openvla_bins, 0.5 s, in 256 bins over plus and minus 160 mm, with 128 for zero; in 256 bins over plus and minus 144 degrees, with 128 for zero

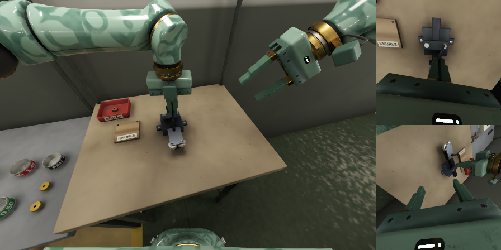R 171 -97 330, -64 49 59, -77 -42 -48, 70. L -48 -49 406, -1 65 76, 100 -5 5, 4. Base. Camera 390, 0 -65 -76

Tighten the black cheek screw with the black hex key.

128 128 128 128 128 128 163 128 133 133 128 128 128 0 128 128 128
